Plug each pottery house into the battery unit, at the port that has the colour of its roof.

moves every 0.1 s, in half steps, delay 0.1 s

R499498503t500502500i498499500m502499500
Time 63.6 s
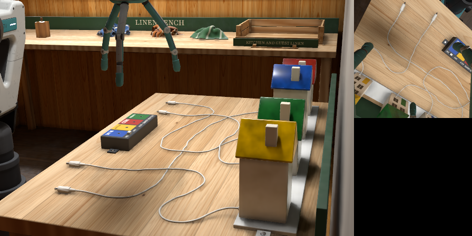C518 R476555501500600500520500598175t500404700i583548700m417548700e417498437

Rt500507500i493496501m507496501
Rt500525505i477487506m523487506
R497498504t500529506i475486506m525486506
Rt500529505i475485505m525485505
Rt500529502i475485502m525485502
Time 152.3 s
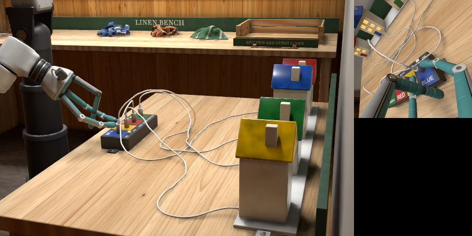C518 R454593544581558503442581494052t500553654i519511700m481511699e359494481

R445442498502498490500
R451440500502498490500
R451426500501496488500
R453416499500496487500
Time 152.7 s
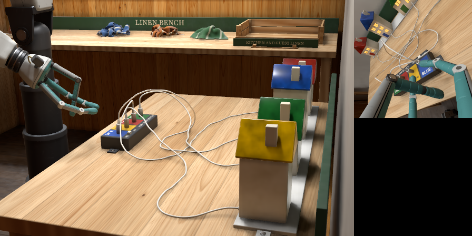C518 R445583543584554505446584494052t500553654i519511700m481511699e361482479

R466432499501498488500
hold
hold
R499498503499500498500
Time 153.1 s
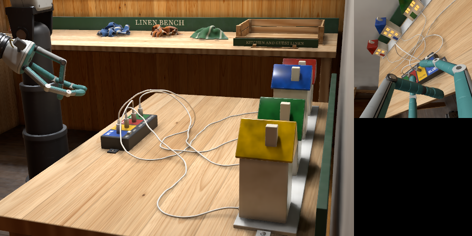C518 R440572543587549506451587493052t500553654i519511700m481511699e363474478

hold
hold
hold
hold
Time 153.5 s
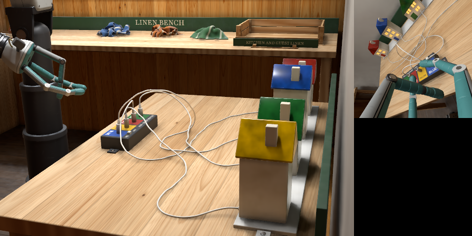C518 R439572543587549506452587493052t500553654i519511700m481511699e363474478

hold
hold
hold
hold
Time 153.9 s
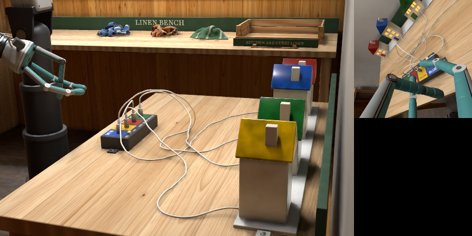C518 R439572543587549506452587493052t500553654i519511700m481511699e363474478

hold
hold
hold
hold
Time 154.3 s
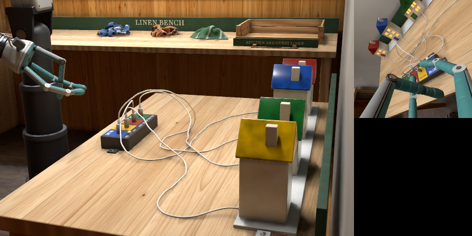C518 R439572543587549506452587493052t500553654i519511700m481511699e363474478

done
